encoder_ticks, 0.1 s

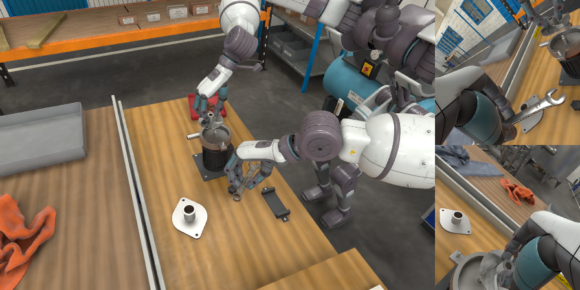R joints 144 32 -110 105 68 -62 71, 800 -15 944, 0 -3 -100, 98 17 0, 15, tips 21 41 152, 29 78 155, 5 73 154. L joints 132 64 -98 101 91 -44 -10, 818 300 942, 20 3 -98, -70 70 -13, 10, tips 22 -43 153, 30 -73 154, 6 -74 154. Torso joints 319. Base. Camera 1072 723 1528, -27 -68 -68, -93 36 2
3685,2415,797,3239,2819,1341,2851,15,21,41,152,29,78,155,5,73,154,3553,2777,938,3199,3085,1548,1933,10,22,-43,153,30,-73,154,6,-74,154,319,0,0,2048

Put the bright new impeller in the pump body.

3677,2400,790,3252,2803,1340,2884,0,25,63,145,29,61,149,7,66,151,3553,2777,938,3199,3084,1548,1934,0,24,-61,147,30,-60,150,6,-69,152,320,0,0,2048
